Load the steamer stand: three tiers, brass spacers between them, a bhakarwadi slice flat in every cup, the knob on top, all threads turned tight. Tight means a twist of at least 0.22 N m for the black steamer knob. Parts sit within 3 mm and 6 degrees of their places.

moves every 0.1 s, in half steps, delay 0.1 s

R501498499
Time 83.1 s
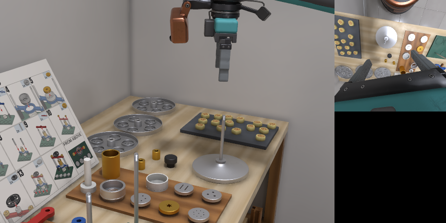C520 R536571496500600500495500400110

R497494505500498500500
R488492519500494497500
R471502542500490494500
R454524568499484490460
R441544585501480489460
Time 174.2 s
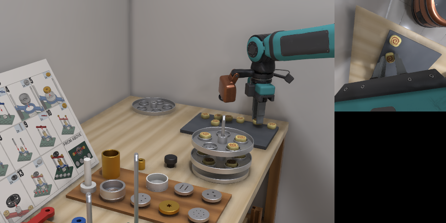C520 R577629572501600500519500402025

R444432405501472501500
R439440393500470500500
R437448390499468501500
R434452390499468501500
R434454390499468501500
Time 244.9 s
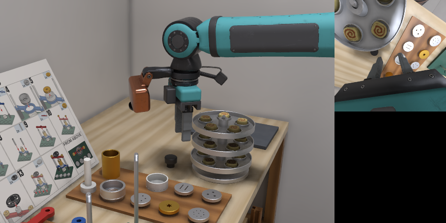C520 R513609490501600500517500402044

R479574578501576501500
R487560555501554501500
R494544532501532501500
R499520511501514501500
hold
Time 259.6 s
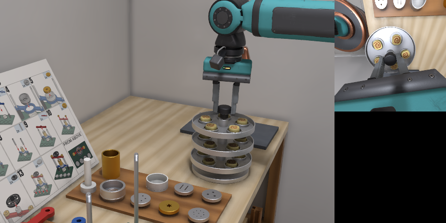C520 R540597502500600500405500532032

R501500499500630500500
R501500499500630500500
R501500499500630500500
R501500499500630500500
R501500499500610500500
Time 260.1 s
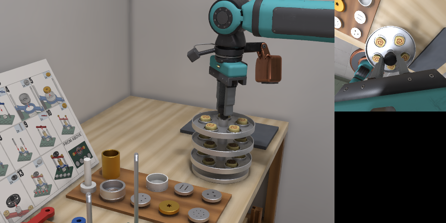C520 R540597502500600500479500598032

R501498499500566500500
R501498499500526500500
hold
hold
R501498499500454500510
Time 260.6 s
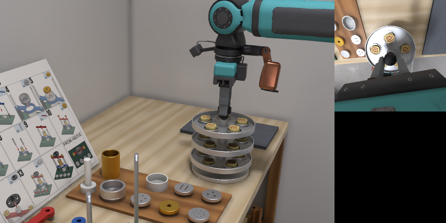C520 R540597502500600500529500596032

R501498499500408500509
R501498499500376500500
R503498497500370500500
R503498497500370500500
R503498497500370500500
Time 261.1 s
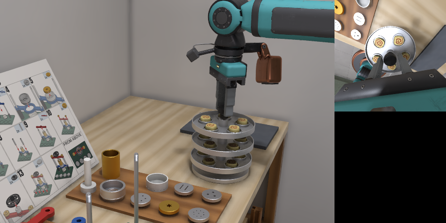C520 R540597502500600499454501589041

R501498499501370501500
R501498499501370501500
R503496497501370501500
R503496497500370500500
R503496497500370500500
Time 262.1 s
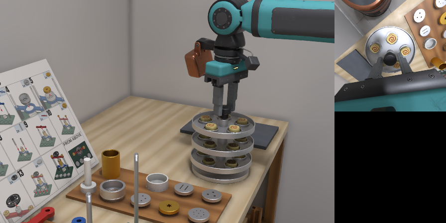C520 R540597502500600501445501417041

R501498499500370500500
R501496499499370501500
R503496497499370501500
R501498499500370500500
R501498499500370500500
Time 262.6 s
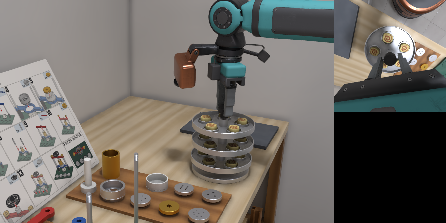C520 R540597502500600500534500406041

R501498499500370500500
R501498499500370500500
R501498499500370500500
R501498499500372500500
R501498499500372500500
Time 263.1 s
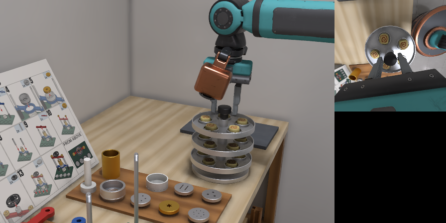C520 R540597502499600500600501492041

R503498497500372500494
R503496497500402500500
R501496499501448499494
R501498499501484499500
R501498499501498499494
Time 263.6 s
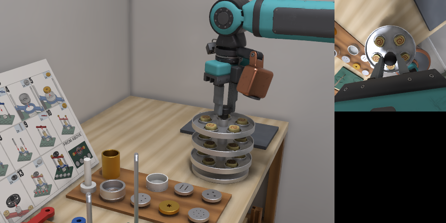C520 R540597502500600500579500562033

hold
R501498499500502500494
R501498499500534500500
R501498499500578500500
R501498499500614500500
R501498499500628500500
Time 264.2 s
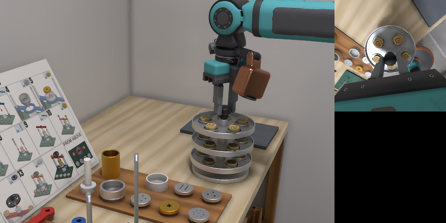C520 R540597502500600500589500545032

R501498499500630500500
R501498499500630500500
R501498499500630500500
R501498499500630500500
R501498499500630500500
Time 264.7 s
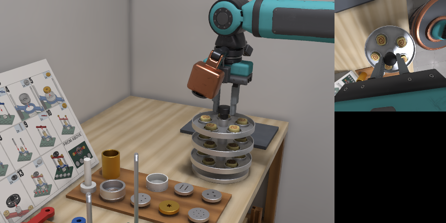C520 R540597502500600500579500438032

R501498499500630500500
R501498499500630500500
R503498497500630500500
R503498497500630500500
R503498497500630500500
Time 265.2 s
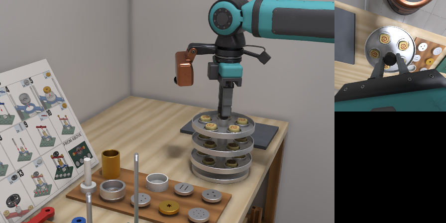C520 R540597502500600500497500400032

R503498497500630500500
R503498497500630500500
R503498497500630500500
R503498497500630500500
R502498496500630500500
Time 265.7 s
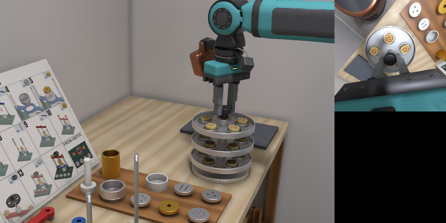C520 R540597502500600500412500452032

R502498496500630500500
R502498496500630500500
R502498496500630500500
R500498497500630500500
R500498497500630500500
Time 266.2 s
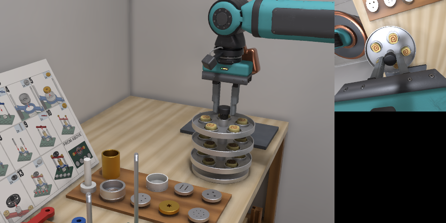C520 R540598502500600500414500551032

R500498497500630500500
R500498497500630500500
R500498497500630500500
R500498497501610501500
R500498497501566501500
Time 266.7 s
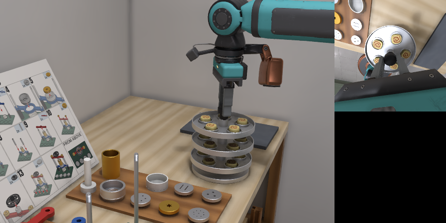C520 R540598502501600500500500600032

hold
hold
hold
R500498497501454501510
R500498497501408501509
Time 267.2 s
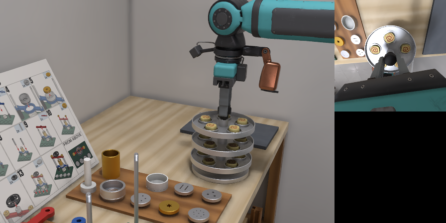C520 R540598502500600500529500596032

R501498499500374500500
R501496499500370500500
R501496499500370500500
R503498497501370501500
R503498497501370501500
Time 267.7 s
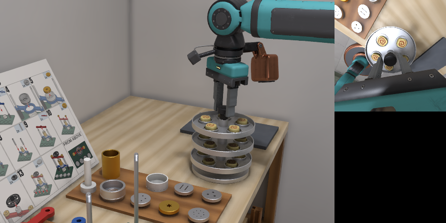C520 R540598502500600500445501584041

R503498497500370500500
R501496499500370500500
R501498499500370500500
R501498499501370501500
R503498497501370501500
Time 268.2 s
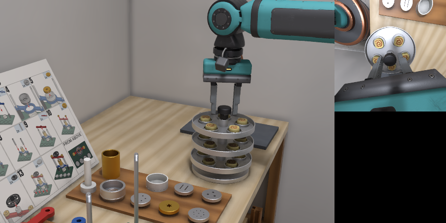C520 R540598502501600500400501495041

R503496497500370500500
R501496499500370500500
R501498499500370500500
R501498499499370501500
R504498499499370501500
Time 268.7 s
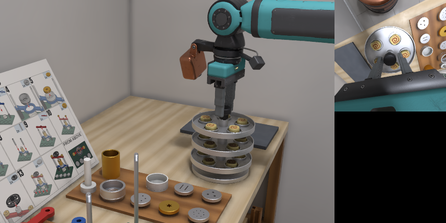C520 R540598502501600500453501412041

R503498500500370500500
R501498499500370500500
R501496499500370500500
R501496499500370500500
R501498499500370500500
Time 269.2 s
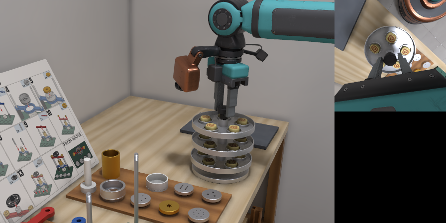C520 R540598502500600500553500415041

R501498499500370500500
R501498499500370500500
R503498497499370499500
R503498497499370499500
R501498499500372500494
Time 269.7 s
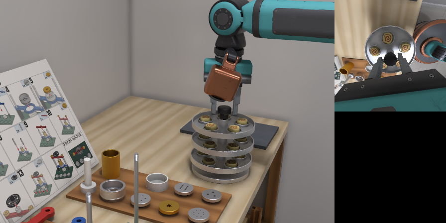C520 R540598502500600500600500502041

R501498499500404500500
R501496499500448500494
hold
R501498499500498500494
hold
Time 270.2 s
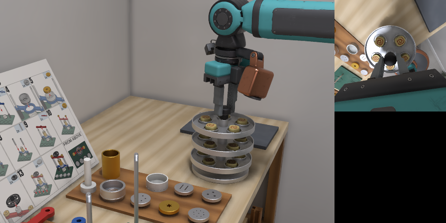C520 R540598502500600500578500562033

R501498499500502500494
R501498499500534500500
R501498499500578500500
R501498499500614500500
R501498499500628500500
R501498499500630500500
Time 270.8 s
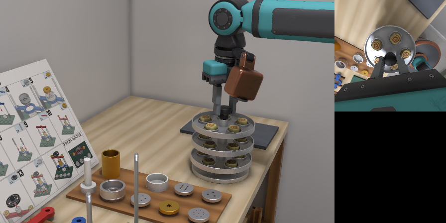C520 R540598502500600500596500527032

R501498499500630500500
R501498499500630500500
R501498499500630500500
R501498499500630500500
R501498499500630500500
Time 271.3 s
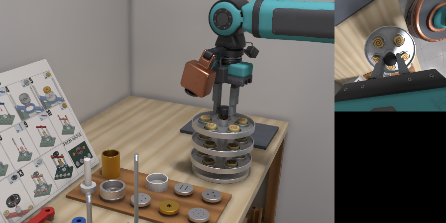C520 R540598502500600500572500430032

R501498499500630500500
R501498499500630500500
R501498499500630500500
R501498499500630500500
R501498499500630500500
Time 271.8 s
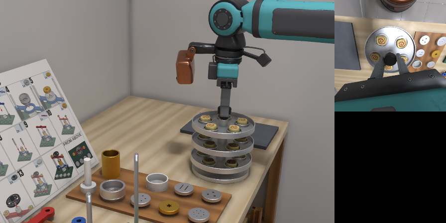C520 R540598502500600500477500403032

R503498497500630500500
R503498497500630500500
R503498497500630500500
R500498497500630500500
R500498497500630500500
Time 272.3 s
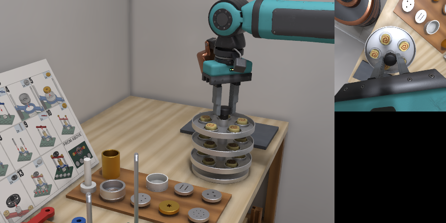C520 R540598502500600500404500471032

R500498497500630500500
R500498497500630500500
R500498497500630500500
R500498497500630500500
R500498497500630500500
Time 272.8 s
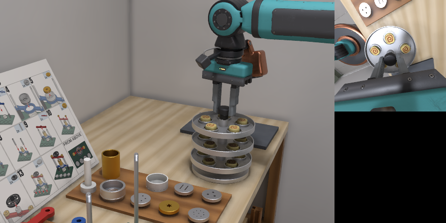C520 R540598502500600500426500568032

R500498497500630500500
R500498497500630500500
R500498497500610500500
R500498497501566501500
hold
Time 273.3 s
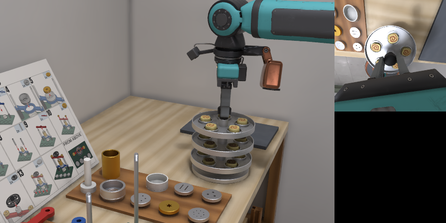C520 R540598502501600500518500598032

hold
hold
R500498497500454500510
R500498497500408500509
R500498497499374501500
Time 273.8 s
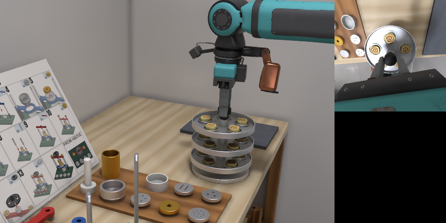C520 R540598502501600500523500597032

R500498497500368503500
R500498497499366501500
R503496497500368500500
R504496499500370500500
R503498497501370501500
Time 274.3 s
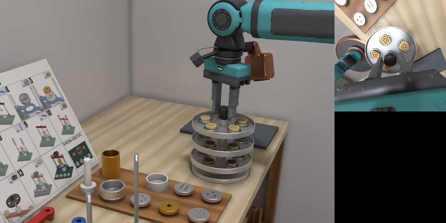C520 R540598502501600499429501570041

R503498497501370501500
R501498499501370501500
R501496499500370500500
R501498499500370500500
R501498499500370500500
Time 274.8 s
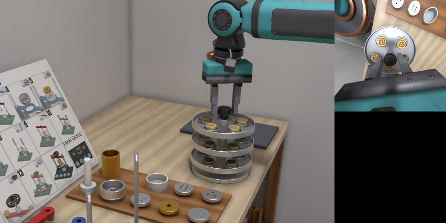C520 R540598502500600500403500475041

R501498499499370501500
R501496499499370501500
R503496497500370500500
R503498497501370501500
R503498497500370500500
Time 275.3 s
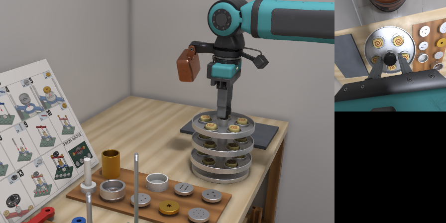C520 R540598502500600500473500404041

R501498499499370501500
R501498499500370500500
R501498499500370500500
R501498499500370500500
R501498499500370500500
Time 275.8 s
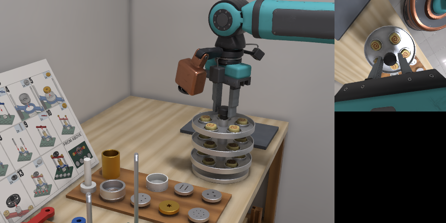C520 R540598501500600501569501428041

R501498499500370500500
R503496497500370500500
R501496499499370499500
R501498499499372499494
R501498499500404500500
